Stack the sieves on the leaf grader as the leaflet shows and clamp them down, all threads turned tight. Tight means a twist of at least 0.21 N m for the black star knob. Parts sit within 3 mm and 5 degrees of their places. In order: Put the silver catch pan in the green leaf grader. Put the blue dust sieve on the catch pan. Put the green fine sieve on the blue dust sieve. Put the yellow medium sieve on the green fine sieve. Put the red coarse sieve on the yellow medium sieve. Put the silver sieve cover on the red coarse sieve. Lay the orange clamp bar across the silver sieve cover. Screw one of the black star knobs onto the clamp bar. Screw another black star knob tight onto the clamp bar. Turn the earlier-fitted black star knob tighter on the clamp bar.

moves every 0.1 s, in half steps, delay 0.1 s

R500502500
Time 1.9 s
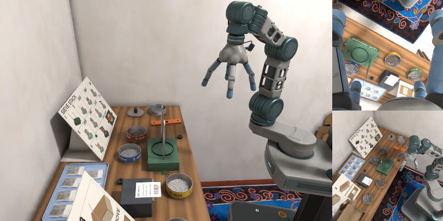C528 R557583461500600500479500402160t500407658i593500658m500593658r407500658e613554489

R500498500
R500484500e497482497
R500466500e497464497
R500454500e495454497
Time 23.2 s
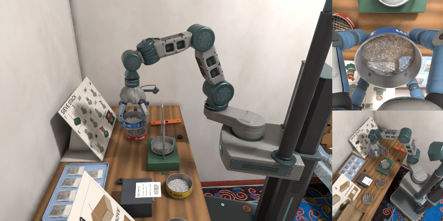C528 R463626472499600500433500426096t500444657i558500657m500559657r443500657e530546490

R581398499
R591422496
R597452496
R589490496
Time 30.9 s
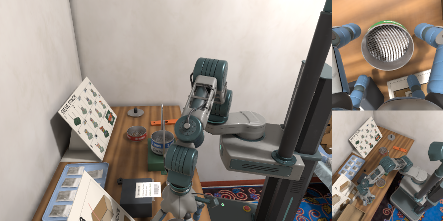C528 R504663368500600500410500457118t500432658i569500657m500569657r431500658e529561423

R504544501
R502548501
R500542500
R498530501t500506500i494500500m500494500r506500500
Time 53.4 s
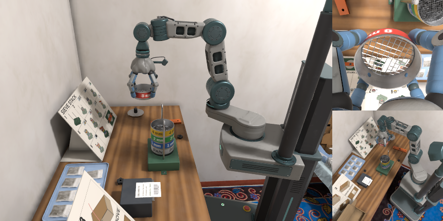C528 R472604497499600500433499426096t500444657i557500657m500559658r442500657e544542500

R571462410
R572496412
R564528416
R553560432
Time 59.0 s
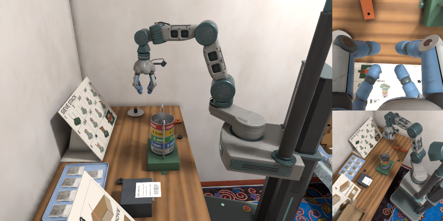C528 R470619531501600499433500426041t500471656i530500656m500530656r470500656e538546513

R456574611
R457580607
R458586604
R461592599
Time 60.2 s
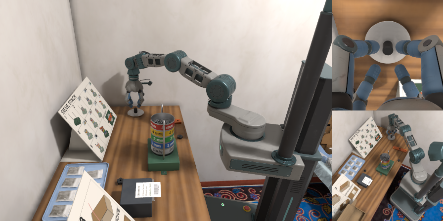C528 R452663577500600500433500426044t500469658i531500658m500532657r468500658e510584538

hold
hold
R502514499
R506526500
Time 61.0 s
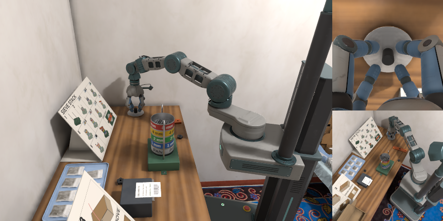C528 R453671577500600500433500426044t500469658i531500658m500532657r468500658e510586539

R500518500t500513500i488500500m500488500r512500500
R500510500t500513500i488500500m500488500r512500500
Rt500506500m500491500r509500500
Rt500510495i484500493m500484493r516500493
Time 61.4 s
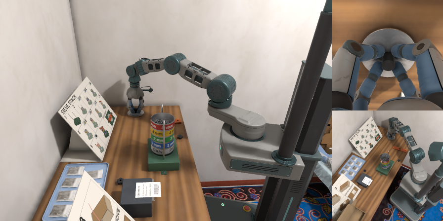C528 R453674577500600500433500426022t500481658i521500658m500521658r479500658e510588539

Rt500518489i473500483m500472483r527500483
Rt500524485i465500474m500464474r536500474
Rt500522486i466500475r534500475
R500490500
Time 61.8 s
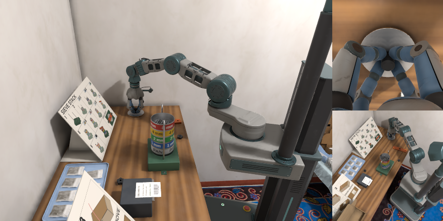C528 R452674577500600500433500426015t500484656i517500656m500518656r483500656e510588539

R500468500i467500476m500466476
R503436489e517460493
R512408471
R520394450
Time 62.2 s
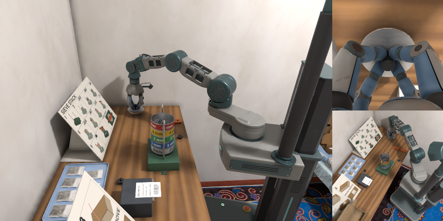C528 R453665576500600500433500426015t500484656i517500656m500518656r483500656e511584538

R529394429
R532402413
R536406406
R539412401
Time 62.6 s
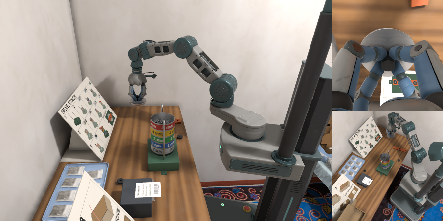C528 R459644561499600501433500426015t500484656i517500656m500518656r483500656e520564530

R540418396
R541422394
R542426391
R544430389
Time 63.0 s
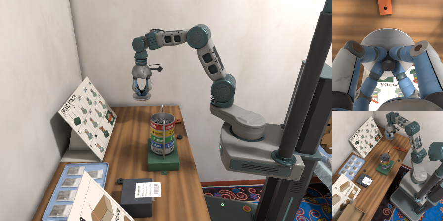C528 R467626540499600501433500426015t500484656i517500656m500518656r483500656e533550518

R543434387
R543436385
R544440382
R545446380e550486472
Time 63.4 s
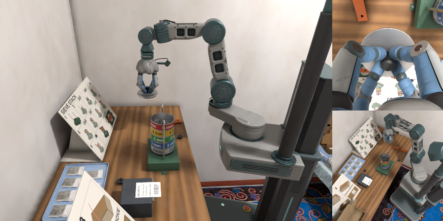C528 R476612517499600501433500426015t500484656i517500656m500518656r483500656e546542507

R547454379
R547462379
R547472373
R545492380
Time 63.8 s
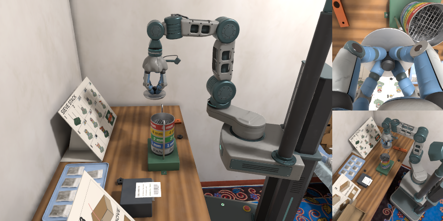C528 R485603492499600501433500426015t500484656i517500656m500518656r483500656e557540502

R540516396
R529544422
R517568451
R509572474t500520488m500466475
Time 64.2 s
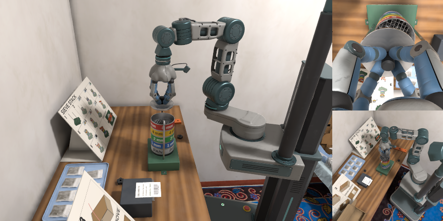C528 R493608473499600501433500426015t500484656i517500656m500518656r483500656e560540499

R503560491
R501538498
R500518500
hold
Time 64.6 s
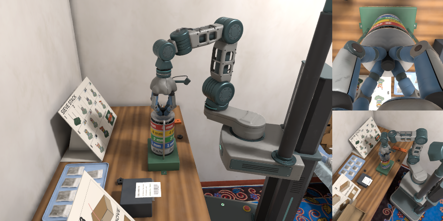C528 R493618471500600500433500426015t500484656i517500656m500518656r483500656e559540498

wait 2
R498502501
R498506499
R498510499
R500512500
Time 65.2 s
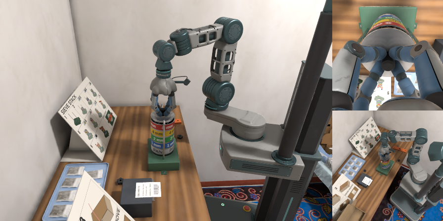C528 R493619471500600500433500426015t500484656i517500656m500518656r483500656e558540498

R500512500
R500512500
R500514500
R500514500
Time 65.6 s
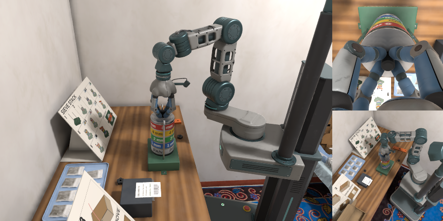C528 R493621470500600500433500426015t500484656i517500656m500518656r483500656e558540498

hold
R500502500
hold
hold
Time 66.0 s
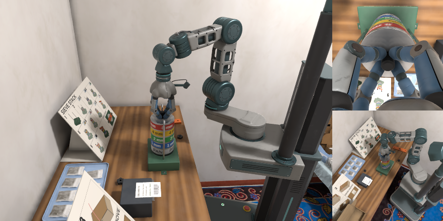C528 R493622470500600500433500426015t500484656i517500656m500518656r483500656e557540498

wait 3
Rt500515492i473500483m500473483r526500483
R500500500t500505497i490500495m500490495r510500495
Rt500499500i501500500m500501500r499500500
Rt500497500i503500500m500503500r497500500
Rt500495500i505500500m500504500r495500500
Rt500487501i513500500m500512500r488500500
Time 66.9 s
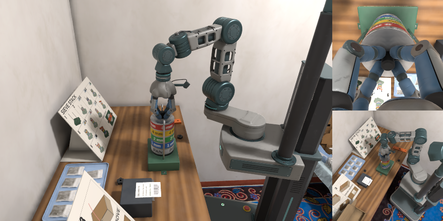C528 R493622470500600500433500426020t500481656i519500657m500520657r480500657e557540498

Rm500510500
Ri508500501m500507501
R500500500t500495501i505500501m500505501r495500501
R501482502t500485501i515500501m500516501r485500501
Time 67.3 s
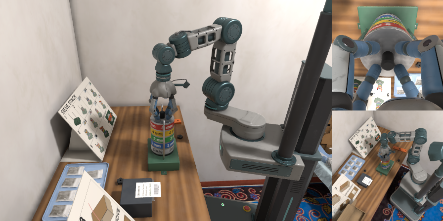C528 R493622470500600500433500426042t500469657i531500657m500530657r469500657e557540498

R501460502t500482500i518500500m500518500r482500500
R502444514500506500500
R503440532500512500500
R505454565500520500500r497500500
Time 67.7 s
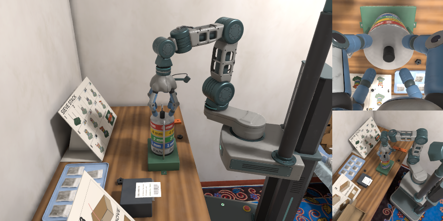C528 R493614471500600500432500427076t500452658i547500658m500547658r453500657e560540499

R506476596500526500500
R508504617499534498500
R508526625499540498500
R510546624502550499500
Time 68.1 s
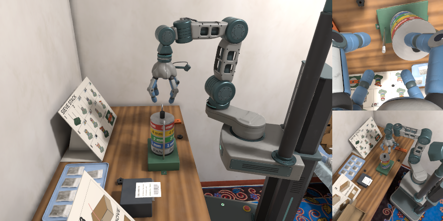C528 R494608489500600499420499440080t500450657i549500657m500549657r451500657e566540502

R511558620502556499500
R509568614502564499500
R506576611502568501500
R506584603502568501500
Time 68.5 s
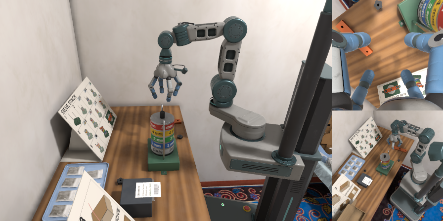C528 R497619515501600499403500476080t500450657i549500657m500549657r450500657e566540506

R508590596502566501500
R506600590502560501500
R506608582502556501500
R504614570501548502500
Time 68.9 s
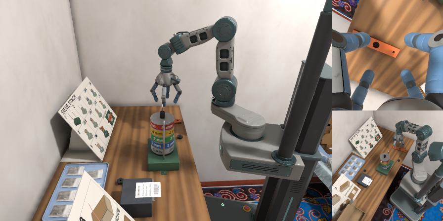C528 R498637535500600500403500523080t500450657i549500657m500549657r450500657e558541512

R504618555501540502500
R501614539502530501500
R501602525502522501500
R500578513502514501500
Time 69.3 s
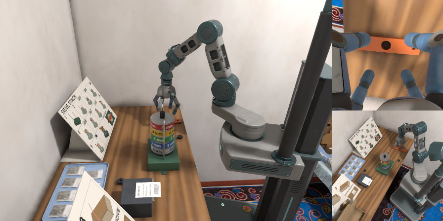C528 R499660547500600499414501551080t500450657i549500657m500549657r450500657e544546522

R499554504502510501500
R498530499
hold
R500504500500500500500
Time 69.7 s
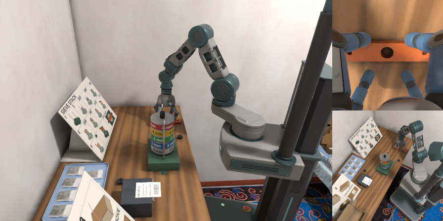C528 R499672549500600500418500557080t500450657i549500657m500549657r450500657e537551527

R500502500
hold
R502504499
R504506499
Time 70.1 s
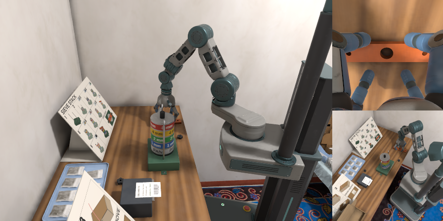C528 R499672549500600500418500558080t500450657i549500657m500549657r450500657e537551527

R504508499
R501512498
R500512500
R500512500
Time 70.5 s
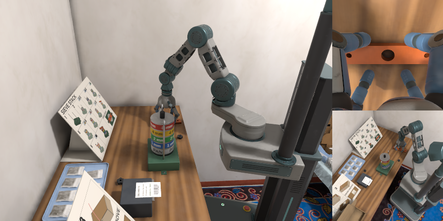C528 R500674549500600500418500557080t500450657i549500657m500549657r450500657e536551527

R500512500
R500514500
R500514500
R500512500
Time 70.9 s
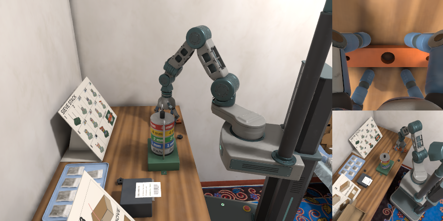C528 R500676549500600500418500557080t500450657i549500657m500549657r450500657e535552528

R500512500
R500512500
R500502500
hold
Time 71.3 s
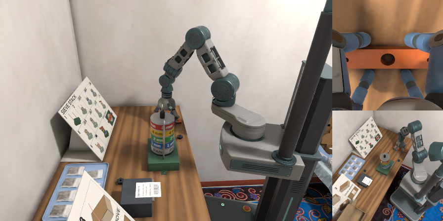C528 R500677549500600500418500557080t500450657i549500657m500549657r450500657e534553528

hold
hold
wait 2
Rt500508500i492500500m500492500r508500500
R500504500t500512500i488500500m500488500r512500500
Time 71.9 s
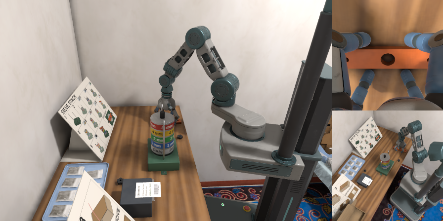C528 R500677549500600500418500557079t500450657i549500657m500549657r450500657e534553528

Rt500512500i488500500m500488500r512500500
Rt500505499i493500498m500492498r508500498
Rt500513495i478500492m500478492r522500492
Rt500523491i465500484m500464484r535500484
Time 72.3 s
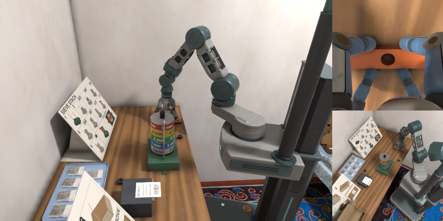C528 R500677549500600500418500558059t500461657i539500657m500539657r461500657e534553528

Rt500525489i462500481m500462481r537500482
R500490500t500523490i464500482
R500470500t500522491i465500483
R499438498500496500500r537500482
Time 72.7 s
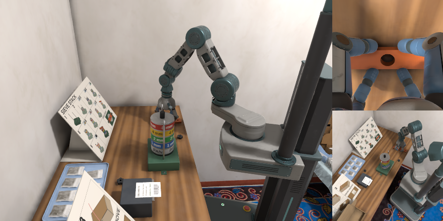C528 R500676549500600500418500557054t500465655i536500656m500537656r462500656e534553528

R501404496500486500500t500521492
R501382489500478500500
R501374483500472500500
R502374472499464498500
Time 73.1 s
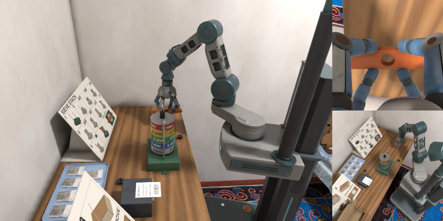C528 R500655548499600500412499548053t500465655i535500656m500537656r463500656e546545521

R503374461499458498500
R503378449499450498500
R506386436499444498500
R508396422499438498500
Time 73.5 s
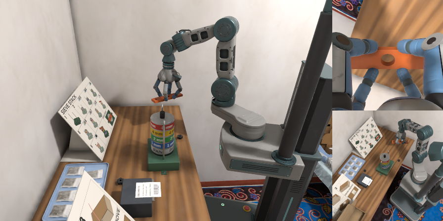C528 R501629539500600501402499518053t500465655i534500656m500537656r463500656e561540511

R510406409499436498500
R511420397499434498500t500519492i468501484m499462481r536501482e547504484
R512434386498436499500
R513450377498440499500i468501484m499462481r536501482
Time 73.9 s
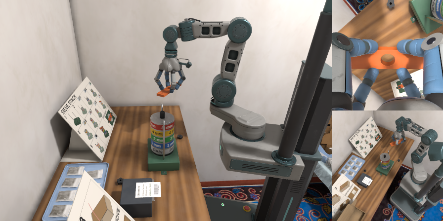C528 R503610519500600501404500473052t500466655i534500656m500537656r463500656e573540505

R513466371499444498500i468501484m499462481r536501482
R512486367499450498500i468501484m499462481r536501482
R513502369498458499500i468501484m499463481r536501482
R513516377498468499500i468502484m499463481r535502482
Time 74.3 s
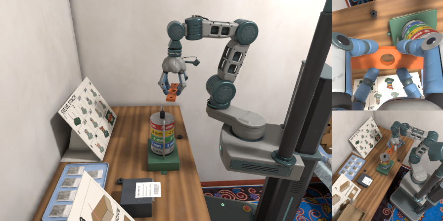C528 R505604493500600501421500439051t500466655i534500656m500536656r464500656e577542504

R511528392499474498500i468502484m499463481r535502482
R509536418498482501500i468502484m499463481r535502482
R506536450498488501500t500519493i468502484m499463481r535502482
R503526476i468502484m499463481r535502482
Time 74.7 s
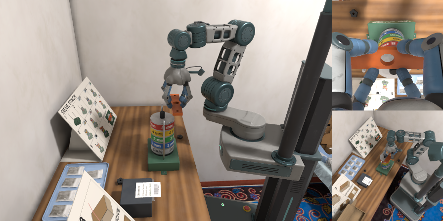C528 R507610473500600501432500427052t500466655i534500656m500537656r464500656e573543504

Ri468502483m499463481r535502482
Ri468502483m498463481r535502482
Ri467502483m498463481r535502482
Ri467502483m498463481r536502482
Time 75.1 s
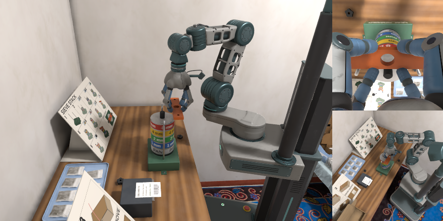C528 R508612471500600500433500426053t500465655i534500656m500537656r463500656e572543503

R498504499i467502483m498463481r536502482
R483504499i467502483m498463481r536502482
R468502497i467502484m498463481r536502482
R451504496i467503484m498463481r536503482
